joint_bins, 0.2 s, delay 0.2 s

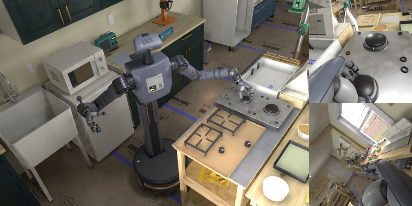R joints -39 30 78 133 112 -47 58, 327 -440 1259, 67 74 7, 74 -67 -1, 96, tips 15 -12 123, 21 106 124, 4 106 125, -13 107 122, -28 104 102. L joints -26 35 56 102 50 -66 29, 340 642 935, 35 -24 -91, -56 -83 0, 36, tips 15 -12 124, 15 -81 125, 6 -45 63, -10 -42 56, -22 -41 51. Torso joints 756. Base. Camera 1506 -578 2269, -72 29 -63, 45 89 -11

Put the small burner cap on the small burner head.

128 128 128 128 128 128 128 255 128 128 128 128 128 128 128 128 128 128 128 128 128 128 128 128 127 128 129 128 128 128 94 127 138 129 127 118 129 128 128 128 128 128 128 128 128 128 128 128 128 128
